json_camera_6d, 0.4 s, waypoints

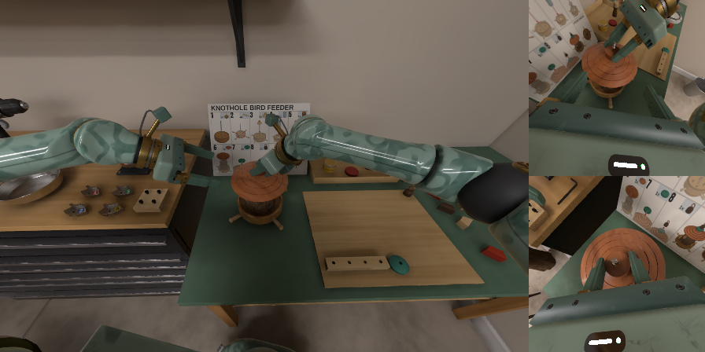R -16 -26 526, -54 25 80, 59 -57 58, 41. L -132 -21 442, 77 20 60, 34 67 -66, 100. Base. Camera 554, 0 -72 -70
{"right": {"position": [-0.016, -0.026, 0.526], "rotation": [-0.603, -0.782, -0.156, 0.588, -0.568, 0.575], "gripper": 0.041}, "left": {"position": [-0.132, -0.021, 0.442], "rotation": [0.534, -0.718, -0.446, 0.342, 0.666, -0.663], "gripper": 0.100}, "base": [0.000, 0.000, 0.000]}

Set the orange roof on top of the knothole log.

{"right": {"position": [-0.016, -0.024, 0.528], "rotation": [-0.608, -0.779, -0.152, 0.588, -0.571, 0.572], "gripper": 0.062}, "left": {"position": [-0.132, -0.020, 0.442], "rotation": [0.536, -0.717, -0.446, 0.341, 0.667, -0.663], "gripper": 0.100}, "base": [0.000, 0.000, 0.001]}
